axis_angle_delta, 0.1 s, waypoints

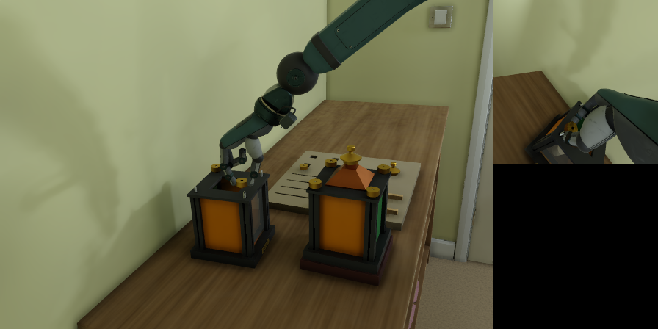R 633 -352 976, 0 1 -100, 84 -55 0, 8, tips 15 30 124, 15 63 125, 6 45 63. Base. Camera 910 433 1353, -32 -87 -38, -93 37 -6

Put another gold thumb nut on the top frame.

position: 0.0 0.0 0.0; rotation: 0.13 0.94 -0.32 0.4; gripper: 0.0; thumb: 0.1 1.5 -0.4; index: 0.3 -1.5 -0.5; middle: 0.0 0.0 0.0
base: 0.0 0.0 0.0
